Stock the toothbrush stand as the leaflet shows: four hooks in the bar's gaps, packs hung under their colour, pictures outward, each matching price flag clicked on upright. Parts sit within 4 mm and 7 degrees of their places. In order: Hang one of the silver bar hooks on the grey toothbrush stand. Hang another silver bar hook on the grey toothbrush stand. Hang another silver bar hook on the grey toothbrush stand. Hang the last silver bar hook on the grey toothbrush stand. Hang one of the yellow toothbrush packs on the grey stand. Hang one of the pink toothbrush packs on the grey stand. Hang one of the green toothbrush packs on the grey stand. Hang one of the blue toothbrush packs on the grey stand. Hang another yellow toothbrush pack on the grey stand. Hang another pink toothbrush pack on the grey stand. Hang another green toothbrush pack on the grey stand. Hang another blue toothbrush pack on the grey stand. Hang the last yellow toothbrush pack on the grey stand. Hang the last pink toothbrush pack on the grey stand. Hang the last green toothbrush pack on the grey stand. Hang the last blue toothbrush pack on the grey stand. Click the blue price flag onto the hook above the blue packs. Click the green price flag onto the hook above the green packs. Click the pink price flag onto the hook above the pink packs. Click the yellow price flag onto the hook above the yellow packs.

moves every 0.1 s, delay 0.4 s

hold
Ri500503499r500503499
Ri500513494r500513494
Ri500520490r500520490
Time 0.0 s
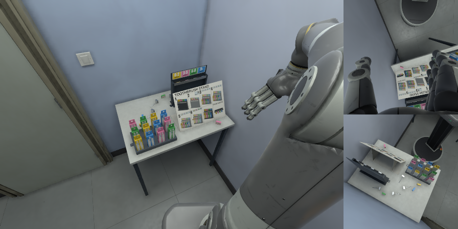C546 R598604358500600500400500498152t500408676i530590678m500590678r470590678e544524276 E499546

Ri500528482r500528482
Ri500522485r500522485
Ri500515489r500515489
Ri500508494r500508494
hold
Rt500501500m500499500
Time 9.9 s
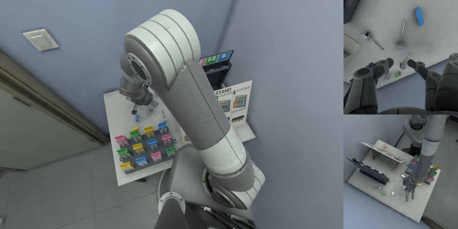C564 R461690361511595530410497544036t500469676i530622659m500528678r470622659e493542298 E514564

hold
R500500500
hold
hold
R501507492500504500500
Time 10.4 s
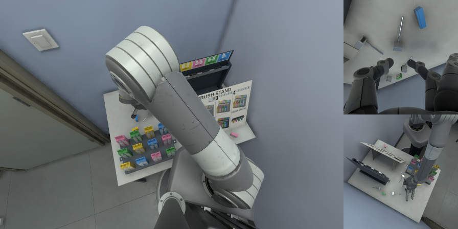C564 R460695360513593533411496546036t500469676i530622659m500528678r470622659e484547296 E514564

R501515485500507501500
R501520486500506500500
R500520491500504500500
R501519496
R500516499
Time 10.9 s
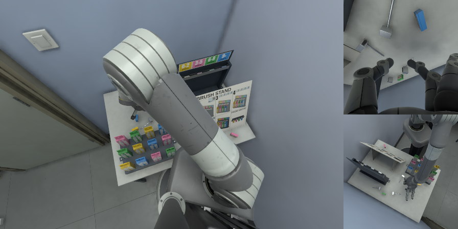C564 R460698358514593533413496550036t500469676i530622659m500528678r470622659e483548295 E514564

R500510500
hold
hold
hold
hold
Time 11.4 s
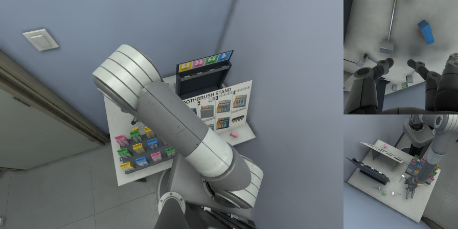C564 R461708355516593532416496554036t500469676i530622659m500528678r470622659e476555294 E514564

R500492500
R500483498500501500500
R501478491498504499500
R501477484496508499500
R501480478494512498500
R502485475493514498500
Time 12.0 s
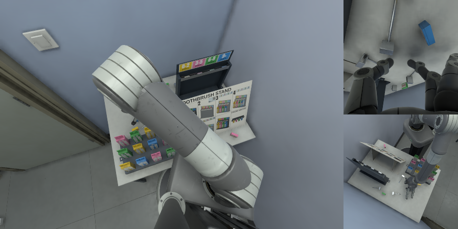C564 R461706354516593532416496554036t500469676i530622659m500528678r470622659e476554294 E514564

R502493481495511499500
R501500489497506499500
R500502495498503499500
R500501498
hold
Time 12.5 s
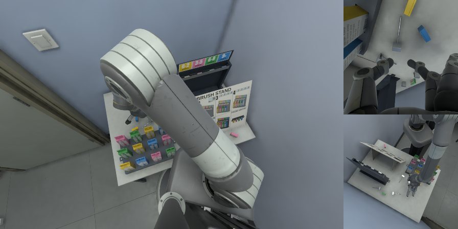C564 R461696345522595522426502567036t500469676i530622659m500528678r470622659e483546293 E514564

hold
hold
R500509499500501500500
R500518498
R500521498499501500500
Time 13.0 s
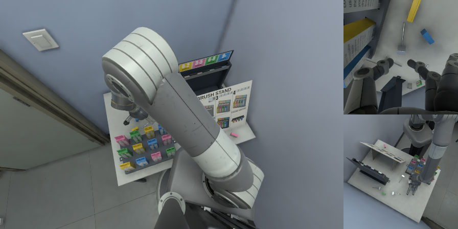C564 R462696342524595518430504571036t500469676i530622659m500528678r470622659e484546293 E514564

R500519498
R501517499
R500514500
R500508500
R500503500
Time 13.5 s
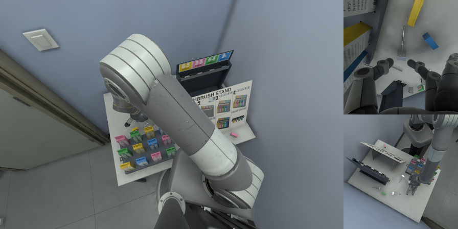C564 R462703341525596516431505573036t500469676i530622659m500528678r470622659e481550295 E514564

hold
hold
hold
Rt500504500i500502498m500495500r500502498
hold
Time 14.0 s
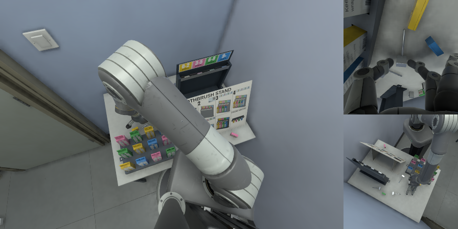C564 R462708341524596517431505572036t500469676i530622659m500528678r470622659e477555297 E514564

Rt500504500
Rt500504500i500503497m500495500r500503497
Rt500504500
Rt500504500m500499500
Rt500501500m500497499
Rt500502499i500500499m500494498r500500499
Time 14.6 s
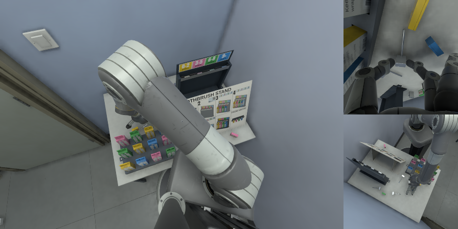C564 R462708341524596517431505572027t500473676i530621660m500523678r470621660e477555297 E514564

Ri500498502r500498502
Rt500503499i500497502m500493498r500497502
Ri500499501r500499501
Ri500499500r500499500
Rt500504499i500501499m500495499r500501499
R500494500
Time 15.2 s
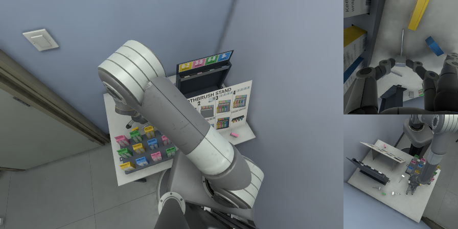C564 R462708341524596517431505572024t500474676i530618663m500522678r470618663e477555297 E514564

R500485500i500496503r500496503
R505474503500498500500
R513464509500494500500
R524457515499488501500
R534454520499482501500
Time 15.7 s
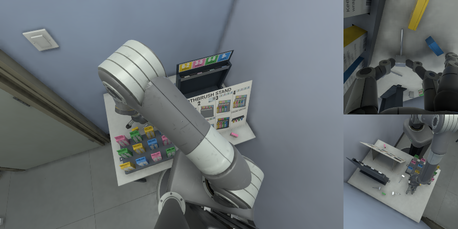C564 R462707341524596517431505572024t500474676i530615665m500521678r470615665e478554297 E514564

R540452524499478500500
R542453524499477500500
R541455524499477500500
R540458523499478500500
R538461522499479500500
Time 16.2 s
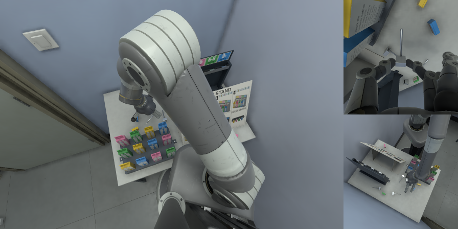C564 R471687347519596520419504559024t500475676i530611668m500522678r470611668e495538294 E514564

R535464521499481499500
R532466520499482499500
R531468521499482500500
R532470524499481500500
R532474527498481499500
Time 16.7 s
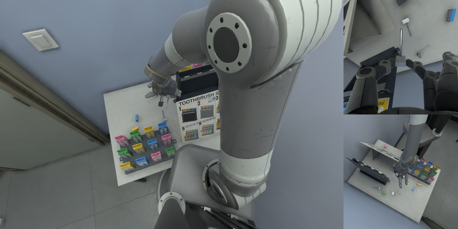C564 R493663360508596525402504518024t500475676i530611668m500522678r470611668e523523287 E514564

R528484529499483499500
R522495529500486500500
R514503521500491500500
R507506511500496500500
R501504504
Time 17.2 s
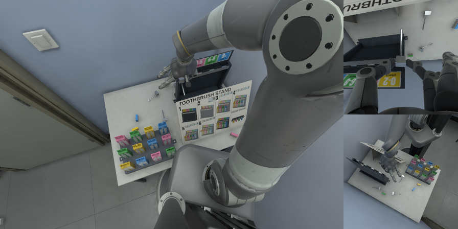C564 R511646373500597525402504483024t500475676i530611668m500522678r470611668e537520281 E514564

R500501501
hold
hold
hold
R500501501499502499500
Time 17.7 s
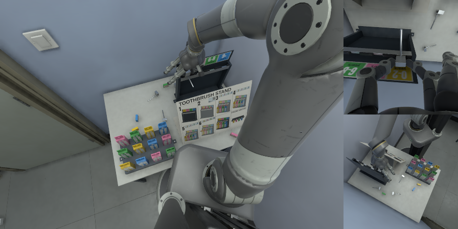C564 R517646382496597524405504468024t500475676i530611668m500521678r470611668e540522288 E514564

R501503502499505499500
R500505501499504500500
R500506500
R500506500
R500507500
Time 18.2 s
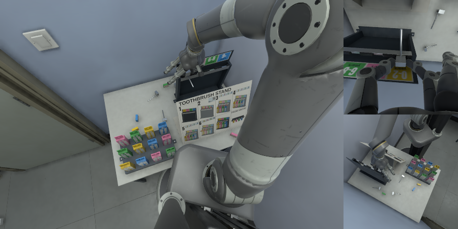C564 R517646383497597524405504469024t500475676i530611668m500521678r470611668e540522289 E514564

R500507500
R501506499
R501503499
hold
hold
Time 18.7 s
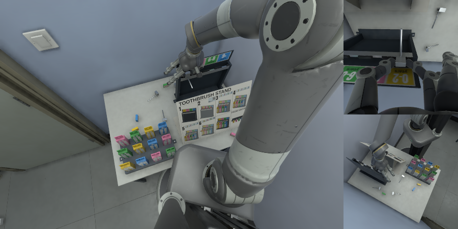C564 R517650383498597523404504473024t500475676i530611668m500521678r470611668e539523291 E514564

hold
R500500500
hold
hold
hold
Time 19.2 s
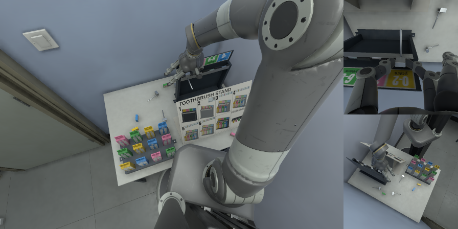C564 R518651383497597523404504473023t500474676i530611668m500520678r470611668e539523292 E514564

R500500500
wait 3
Rt500503499m500496499
Rt500502500m500498500
Rt500499500m500501500
Rt500498500m500502500
Rt500497500m500503500
Rt500496500m500505500
Rt500496500i500504497m500508501r500505497
Rt500498500i500509493m500509501r500509493
Ri500511491m500509501r500511492
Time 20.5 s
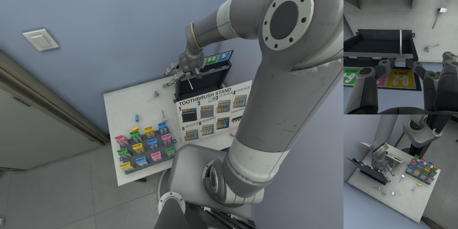C564 R518651383498597523404504473025t500473676i530611668m500521678r470611668e539523291 E514564

Ri500509492m500508501r500509493
Ri500506495r500506495
Ri500504497r500503497
hold
Rr500501499
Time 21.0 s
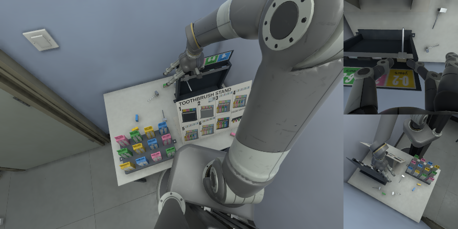C564 R518651383498597523404504473035t500469676i530618663m500527677r470618663e539523291 E514564

Rr500504497
Rm500503502
R500497499r500502498
R500490497
R500483495500501500500m500499500
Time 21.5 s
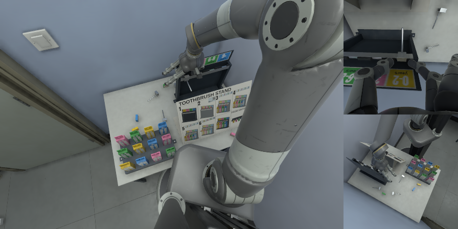C564 R518651383497597523404504473037t500469676i530625657m500530677r470622660e539523291 E514564

R498480494500502500500m500497499
R490484495500505500500m500496499
R478493496501510501500
R466503496502515501500
R456511497502519501500
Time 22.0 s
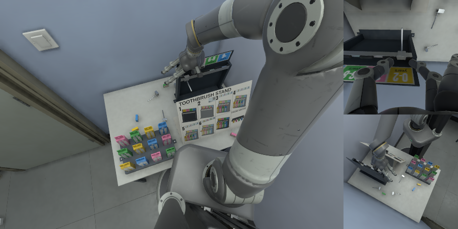C564 R518647382498597523404504473040t500469676i530624657m500532679r470625657e539522288 E514564

R452519500503521501500
R453528503503522502500
R457536506503522502500
R463545510504521501500
R467550513504521501500
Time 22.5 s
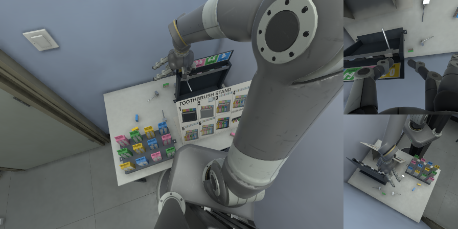C564 R503645380501597525400503496036t500469676i530624657m500529678r470625657e533522287 E514564

R470553514504520501500
R474552514504518501500
R477551513505517501500
R481546511504515500500
R487537509503510500500
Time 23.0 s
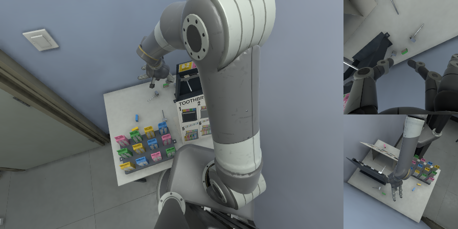C564 R481666384511595528407500537036t500469676i530624657m500529678r470625657e513534302 E514564

R493526506502506501500
R498515503502503501500
R499506501
R499502500
hold
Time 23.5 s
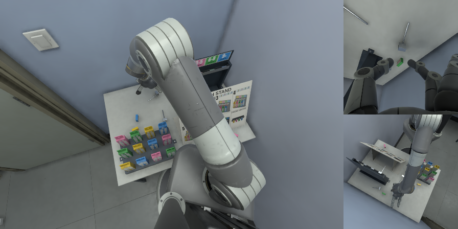C564 R470692390520594529422497563036t500469676i530624657m500529678r470625657e491555312 E514564

hold
R501500500
hold
hold
R502509501499499500500
